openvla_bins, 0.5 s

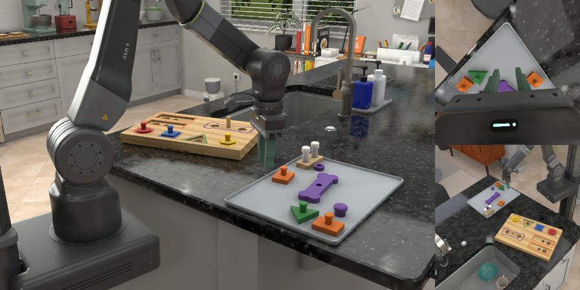R 116 35 1105, 1 93 36, -25 -34 91, 34. Base. Camera 531, -1 -94 -35

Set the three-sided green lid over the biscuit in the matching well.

182 170 74 128 154 138 79 128 128 128
